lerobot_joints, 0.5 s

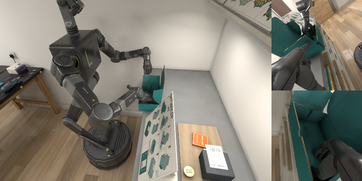R joints 58 36 -89 101 43 -45 31, 428 -42 838, 0 0 -100, 68 73 0, 29, tips 15 24 125, 21 69 126, 4 69 125, -13 69 121, -27 71 109. L joints 14 36 -2 93 82 -91 -72, 394 273 883, 3 -17 -98, -15 97 -18, 95, tips 15 16 122, 25 -146 94, 6 -41 64, -10 -38 59, -27 -37 54. Torso joints 370. Base. Camera 491 -794 1606, -14 76 -64, 99 15 -4
{"right_j1.pos": 58.0, "right_j2.pos": 35.6, "right_j3.pos": -88.9, "right_j4.pos": 101.3, "right_j5.pos": 42.5, "right_j6.pos": -44.6, "right_j7.pos": 30.6, "right_grip.pos": 31, "right_thumb_x.pos": 14.8, "right_thumb_y.pos": 24.2, "right_thumb_z.pos": 124.7, "right_index_x.pos": 21.1, "right_index_y.pos": 68.6, "right_index_z.pos": 125.5, "right_middle_x.pos": 4.4, "right_middle_y.pos": 68.6, "right_middle_z.pos": 125.5, "right_ring_x.pos": -12.7, "right_ring_y.pos": 69.4, "right_ring_z.pos": 121.2, "right_little_x.pos": -27.4, "right_little_y.pos": 71.2, "right_little_z.pos": 108.9, "left_j1.pos": 13.5, "left_j2.pos": 35.8, "left_j3.pos": -1.8, "left_j4.pos": 92.5, "left_j5.pos": 82.3, "left_j6.pos": -91.5, "left_j7.pos": -71.7, "left_grip.pos": 99, "left_thumb_x.pos": 15.3, "left_thumb_y.pos": 16.3, "left_thumb_z.pos": 121.6, "left_index_x.pos": 25.2, "left_index_y.pos": -146.0, "left_index_z.pos": 94.1, "left_middle_x.pos": 5.6, "left_middle_y.pos": -40.5, "left_middle_z.pos": 63.9, "left_ring_x.pos": -10.3, "left_ring_y.pos": -37.9, "left_ring_z.pos": 58.5, "left_little_x.pos": -26.8, "left_little_y.pos": -36.6, "left_little_z.pos": 54.3, "t1.pos": 370.1, "forward.pos": 0.0, "left.pos": 0.0, "turn_left.pos": 0.0}

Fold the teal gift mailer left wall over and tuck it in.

{"right_j1.pos": 56.8, "right_j2.pos": 35.6, "right_j3.pos": -89.2, "right_j4.pos": 100.6, "right_j5.pos": 41.3, "right_j6.pos": -43.6, "right_j7.pos": 30.8, "right_grip.pos": 29, "right_thumb_x.pos": 15.9, "right_thumb_y.pos": 26.3, "right_thumb_z.pos": 125.2, "right_index_x.pos": 21.2, "right_index_y.pos": 68.7, "right_index_z.pos": 125.7, "right_middle_x.pos": 3.4, "right_middle_y.pos": 69.6, "right_middle_z.pos": 125.5, "right_ring_x.pos": -12.7, "right_ring_y.pos": 69.6, "right_ring_z.pos": 121.3, "right_little_x.pos": -27.4, "right_little_y.pos": 71.4, "right_little_z.pos": 108.9, "left_j1.pos": 15.1, "left_j2.pos": 34.7, "left_j3.pos": -2.0, "left_j4.pos": 90.6, "left_j5.pos": 84.1, "left_j6.pos": -92.2, "left_j7.pos": -72.6, "left_grip.pos": 77, "left_thumb_x.pos": 15.3, "left_thumb_y.pos": 4.3, "left_thumb_z.pos": 124.5, "left_index_x.pos": 21.7, "left_index_y.pos": -105.3, "left_index_z.pos": 124.1, "left_middle_x.pos": 4.6, "left_middle_y.pos": -64.5, "left_middle_z.pos": 117.9, "left_ring_x.pos": -11.3, "left_ring_y.pos": -56.9, "left_ring_z.pos": 111.5, "left_little_x.pos": -23.8, "left_little_y.pos": -40.6, "left_little_z.pos": 93.3, "t1.pos": 369.7, "forward.pos": 0.0, "left.pos": 0.1, "turn_left.pos": 0.0}
